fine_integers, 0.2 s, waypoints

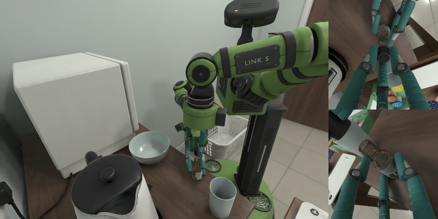R 279 412 854, 0 95 -30, 99 -4 -10, 42. L 284 421 944, 0 0 -100, -73 -68 0, 22. Camera 331 785 1272, 10 -87 -48, -99 -8 -6
27873,41218,85396,-14963,-13392,-9825,4172,28439,42056,94355,-28774,12591,-17,2207

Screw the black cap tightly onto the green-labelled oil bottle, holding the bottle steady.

27899,41262,85322,-14883,-13511,-9773,3209,28507,41893,93078,-28780,12597,-6,129
